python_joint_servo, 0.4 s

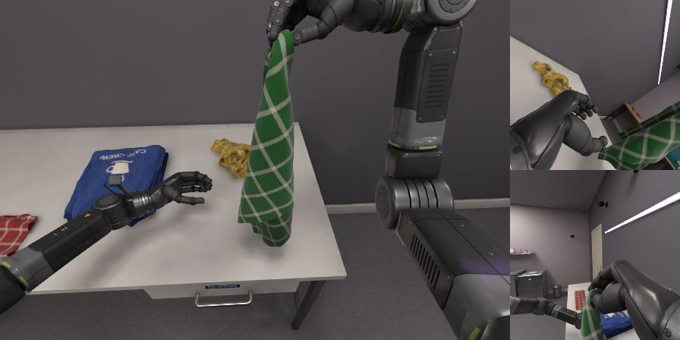R joints 65 12 -4 91 99 -90 15, 424 -56 1386, -37 76 -53, 52 65 56, 0, tips 14 44 122, 21 55 125, 4 55 124, -13 51 122, -28 53 109. L joints 37 46 -57 81 -21 39 160, 489 114 1000, -22 -97 -9, -97 22 0, 48, tips 15 -15 124, 21 -78 125, 4 -78 125, -13 -79 122, -27 -81 109. Torso joints 389. Base. Head -3 45. Camera 74 -3 1484, 71 -4 -71, -5 -100 0
right.servo_j([1.140, 0.208, -0.062, 1.594, 1.731, -1.576, 0.267])
right.gripper.move(0.000)
right.move_thumb(0.014, 0.044, 0.122)
right.move_index(0.021, 0.055, 0.125)
right.move_middle(0.004, 0.055, 0.124)
right.move_ring(-0.013, 0.051, 0.122)
right.move_little(-0.028, 0.053, 0.109)
left.servo_j([0.652, 0.807, -0.996, 1.407, -0.370, 0.673, 2.790])
left.gripper.move(0.048)
left.move_thumb(0.015, -0.015, 0.124)
left.move_index(0.021, -0.078, 0.125)
left.move_middle(0.004, -0.078, 0.125)
left.move_ring(-0.013, -0.079, 0.122)
left.move_little(-0.027, -0.081, 0.109)
torso.move(0.389)
base.move(0.000, 0.000, 0.000)
head.move(-0.051, 0.780)

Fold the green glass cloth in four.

right.move_thumb(0.016, 0.054, 0.118)
right.move_index(0.020, 0.047, 0.122)
right.move_middle(0.004, 0.053, 0.123)
left.move_index(0.021, -0.079, 0.125)
left.move_ring(-0.013, -0.080, 0.121)
